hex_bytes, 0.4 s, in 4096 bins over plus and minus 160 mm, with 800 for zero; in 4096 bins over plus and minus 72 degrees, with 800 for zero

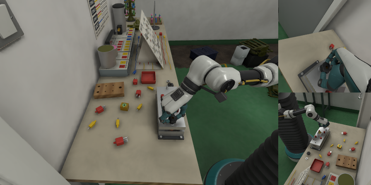R 108 466 353, 0 100 1, -92 0 -39, 15, tips 17 26 106, 17 67 107, 7 44 68, -10 40 60, -21 41 54. Base. Camera 550, -3 67 74, 100 4 0

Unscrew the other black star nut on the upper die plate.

8098088007FE8012DEFEB8008008008008008008008007ED8018067EF7FA80C7E3800800800
